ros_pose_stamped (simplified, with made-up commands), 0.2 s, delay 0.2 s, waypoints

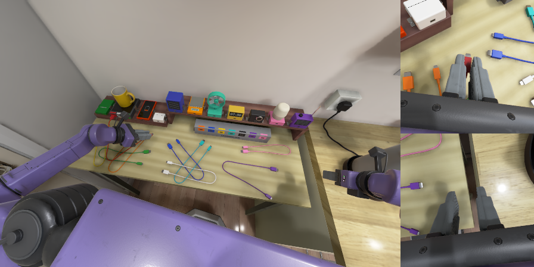R 406 -390 143, 44 5 -90, 11 -99 0, 28. L 408 359 86, 58 -42 -70, -58 -82 0, 11. Base. Head 16 57. Camera 117 19 680, 52 15 -84, 28 -96 0
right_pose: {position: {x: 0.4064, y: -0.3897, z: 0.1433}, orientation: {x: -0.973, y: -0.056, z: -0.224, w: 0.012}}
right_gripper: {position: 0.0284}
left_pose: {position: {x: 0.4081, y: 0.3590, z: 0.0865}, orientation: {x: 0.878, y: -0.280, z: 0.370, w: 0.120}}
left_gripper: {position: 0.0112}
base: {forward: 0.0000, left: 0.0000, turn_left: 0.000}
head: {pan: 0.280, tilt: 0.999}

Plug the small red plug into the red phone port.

right_pose: {position: {x: 0.4063, y: -0.3888, z: 0.1433}, orientation: {x: -0.973, y: -0.055, z: -0.225, w: 0.012}}
left_pose: {position: {x: 0.4109, y: 0.3862, z: 0.0913}, orientation: {x: 0.903, y: -0.182, z: 0.381, w: 0.079}}
left_gripper: {position: 0.0000}
